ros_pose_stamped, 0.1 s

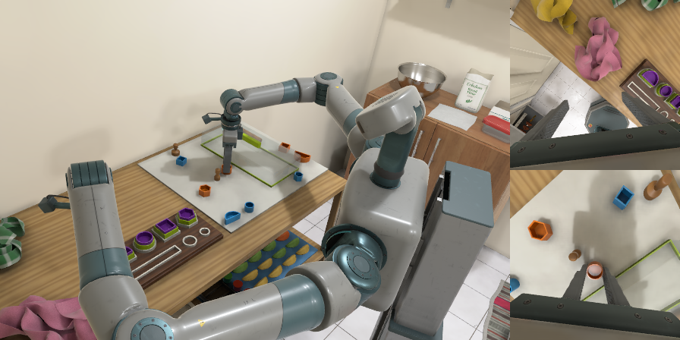R 586 -397 37, 0 0 -100, 41 -91 0, 38. L 553 368 226, -1 0 -100, 48 -88 0, 128. Base. Camera 86 917 1023, 23 -78 -58, -93 -36 11
right_pose: {position: {x: 0.5863, y: -0.3967, z: 0.0372}, orientation: {x: -0.978, y: -0.209, z: -0.001, w: 0.000}}
right_gripper: {position: 0.0382}
left_pose: {position: {x: 0.5531, y: 0.3679, z: 0.2262}, orientation: {x: -0.969, y: -0.246, z: 0.003, w: 0.000}}
left_gripper: {position: 0.1280}
base: {forward: 0.0000, left: 0.0000, turn_left: 0.000}

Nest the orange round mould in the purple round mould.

right_pose: {position: {x: 0.5863, y: -0.3964, z: 0.0442}, orientation: {x: -0.978, y: -0.209, z: -0.001, w: 0.000}}
right_gripper: {position: 0.0282}
left_pose: {position: {x: 0.5530, y: 0.3677, z: 0.2263}, orientation: {x: -0.969, y: -0.246, z: 0.003, w: 0.000}}
base: {forward: 0.0001, left: 0.0000, turn_left: 0.000}
